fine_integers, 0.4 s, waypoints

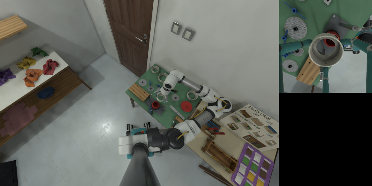R 388 -253 232, 1 0 -100, -69 72 -1, 79, tips 0 -44 198, 40 24 199, -40 24 199. Base. Camera 85 -15 1082, 39 -3 -92, -9 -100 -1
38765,-25301,23200,-11635,29069,-102,7889,0,-4395,19832,3999,2438,19938,-4001,2418,19922,0,0,0

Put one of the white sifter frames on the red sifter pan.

36384,-22263,13509,-11480,29226,-45,6395,0,-1818,19314,331,300,18939,-441,267,18945,8,5,5
